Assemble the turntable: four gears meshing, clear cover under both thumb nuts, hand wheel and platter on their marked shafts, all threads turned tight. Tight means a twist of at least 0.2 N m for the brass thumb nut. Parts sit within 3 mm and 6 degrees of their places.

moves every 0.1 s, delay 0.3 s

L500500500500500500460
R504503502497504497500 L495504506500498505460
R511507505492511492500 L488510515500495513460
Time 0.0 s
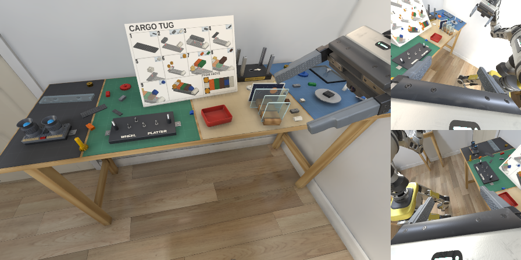C547 R538541307416554494490496599110e616560268 L434539282582542540548488413110e388573217

R521513509487522488500 L480519527501492521460
R532518512484533485500 L473528539501489529466
R538518513484541485500e516481471 L471533547499480524500
R538517512486545486500e509492477 L473534550497468512500
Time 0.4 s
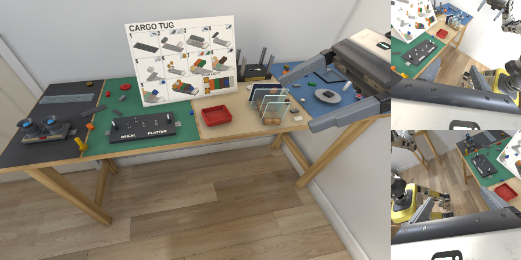C547 R543544309422563502509508599110e621555264 L429543289570556545555498417058e384568218

R538517511488546487500 L477534550497462503500
R541516510489546488500 L480534549498462499500
R537514507490539490500 L484530542499467498500e487468512
R526510504493529492500 L489522529499475498500e487463513
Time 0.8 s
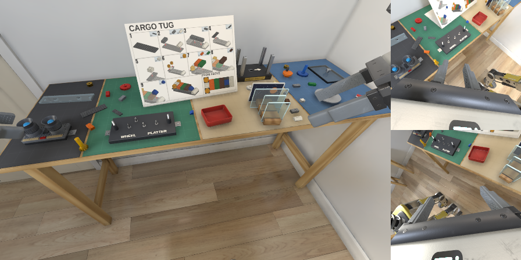C547 R560552315449581530570518569110e626550253 L417558310532571563584510446036e378558219

R519507503495522494500 L492517520499479498500e493480517
R517506502495519495500 L492516518499480499500e502510523
R517507501495520495500 L492516519499481499500e510530528
R527510502496527494500 L494525519493477497500e518540539
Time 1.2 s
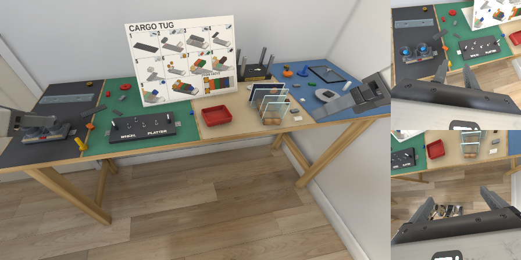C547 R573557317478589539596513525110e627546251 L411569324506572569598507484036e373545225

R540514503498537492500 L496537517484472494500e526541550
R540513503501536492500 L502535508481475493500
R530510500503527494500 L506528496482482493500
R517505499503516497500 L504523494489490495500
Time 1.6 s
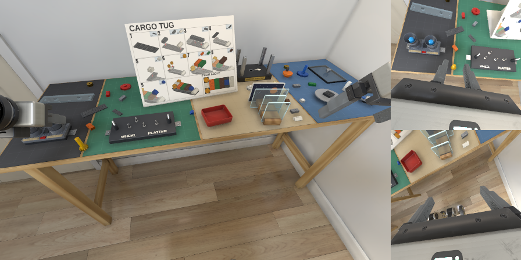C547 R586561319503593538598504482110e628542250 L408581332487580558598502519036e381561242

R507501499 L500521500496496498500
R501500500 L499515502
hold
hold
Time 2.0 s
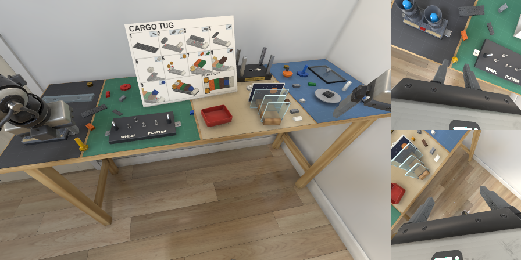C547 R595564319518591538590500456110e628545249 L410592332484590540593500537036e386567250

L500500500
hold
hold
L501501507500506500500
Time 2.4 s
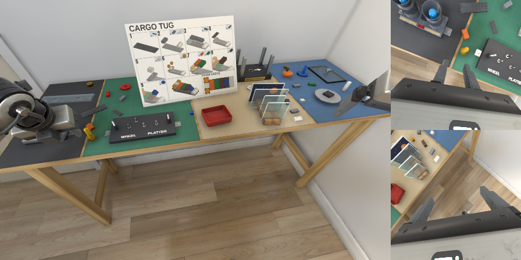C547 R594564319518591538590500456110e628545249 L409593332484590540593500537036e386567249

L502503515500512500500
L502506524500518500500
L503508529500523500500
L503508527500523500500
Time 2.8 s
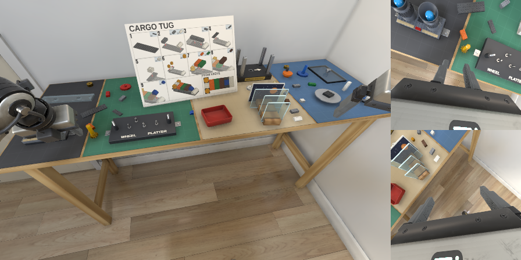C547 R594564319518591538590500457110e628545249 L410594335488590542596500528036e387567250

L502509521500519500500
L501513513501511499500
L501517506501504500500
L501518502500501500500
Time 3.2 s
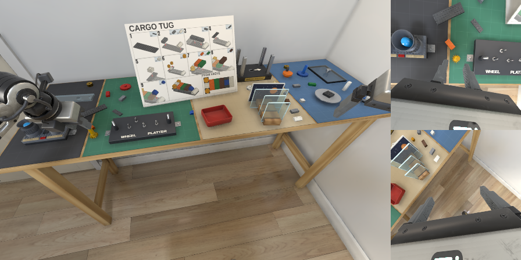C547 R594564319518591538590500457110e628545249 L411598346502590543600500496036e389566256

L500516501
L499509500
hold
L500500500
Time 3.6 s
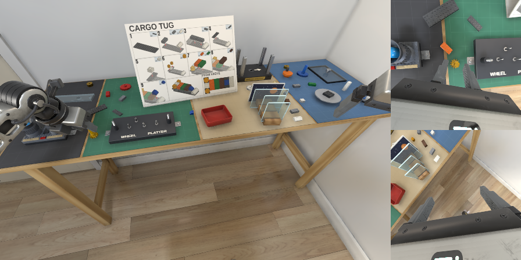C547 R594564319518591538590500457110e628545249 L411605348504590543600499492036e390568256

L500500500
hold
L500500500500503500500
L500500501500506500500
L500500503501508500500
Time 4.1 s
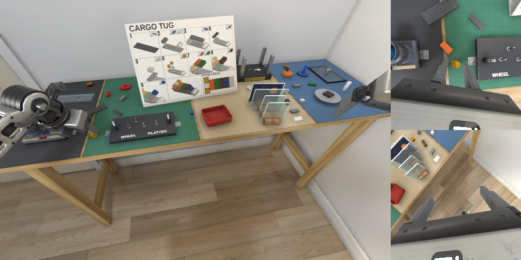C547 R594564319518591538590500457110e628545249 L411606348504590543600500492036e390568256

L501501503501510500500
L501501502500509501500
L500500502500506501500
L501500501500503500500
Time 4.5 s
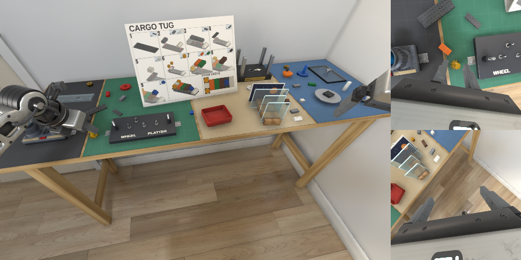C547 R594564319518591538590500457110e628545249 L411606349509590543598500480036e390568256

hold
hold
L500500500500500500464
hold
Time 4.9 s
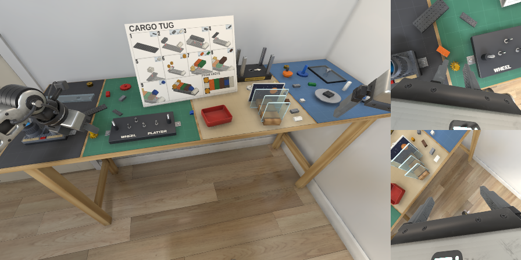C547 R594564319518591538590500457110e628545249 L411606350511590542597500474036e390567257

hold
hold
hold
hold
L500490500
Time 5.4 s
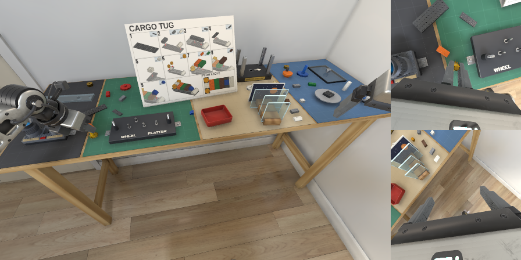C547 R594564319518591538590500457110e628545249 L411606350511590542597500474011e390567257

L502478500500499500500
L513468499499495500500
L526463498498490500500
L535463498498485500500e515499525
L541468498498482500500e523502530
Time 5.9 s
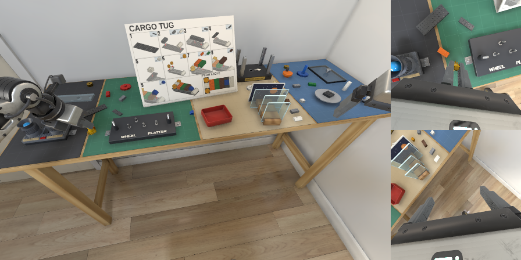C547 R594564319518591538590500457110e628545249 L414598349509590542597500478011e389565259

L546480500500480500500e527503530
L548494502502479501500e525499527
L536510502502484500500e514496517
R500500500 L520521501501492500500e504499505
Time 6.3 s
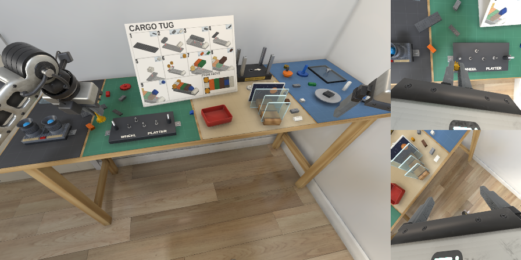C547 R594564319518591538590500457110e628545249 L431584349498591542600500504011e398565271

L508524500
L502520500
L500511500
L499504500
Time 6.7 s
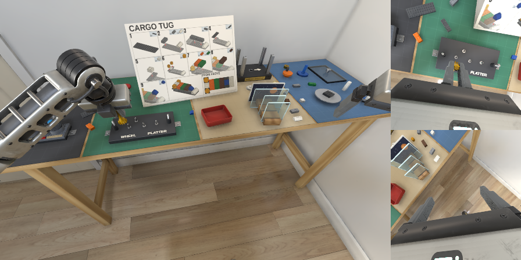C547 R594564319518591538590500457110e628545249 L442591350491590543598501519011e402565275

hold
hold
hold
L500500500501499500500
hold
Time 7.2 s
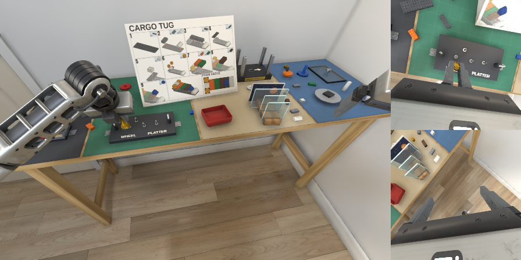C547 R594564319518591538590500457110e628545249 L442594350491590543598501519011e402566274

L500500500500500500500
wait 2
L499501510500501499500
L498503519500502499500
L498507517500502499500
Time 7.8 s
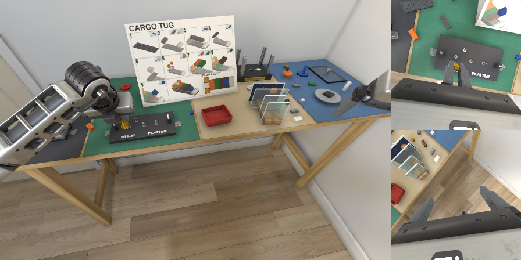C547 R594564319518591538590500457110e628545249 L442594350491590543598501520011e402566274

L499510510500501499500
L499511504
L500512501
L500511500
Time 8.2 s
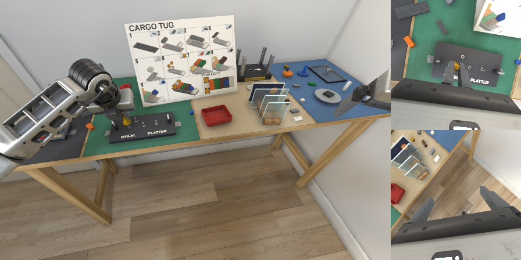C547 R594564319518591538590500457110e628545249 L441597356493590543598499517011e404566276

L500510500
L500506500
hold
hold
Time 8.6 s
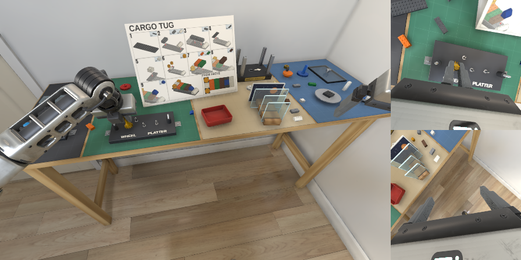C547 R594564319518591538590500457110e628545249 L441602357493590543598499517011e405568275

L500502500499500500513
hold
hold
hold
hold
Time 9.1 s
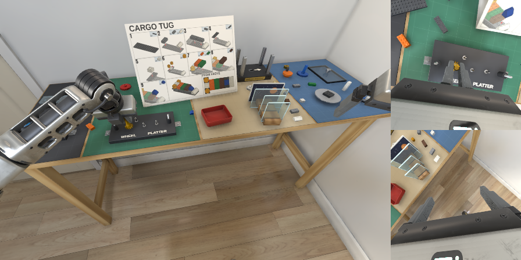C547 R594564319518591538590500457110e628545249 L441602357493590543598499517024e405568275

hold
L500489499
L501476495
L501468481
L500466466
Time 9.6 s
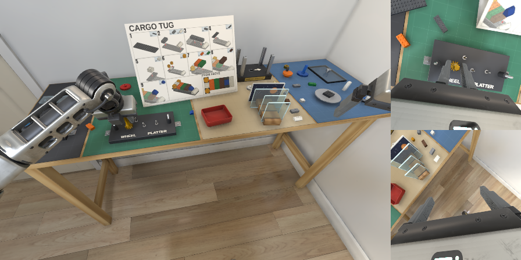C547 R594564319518591538590500457110e628545249 L441600356493590542598499517024e405567275

L500469457500500500500
L501474455e478488486
L501481463e481486490
L500487475e486488493
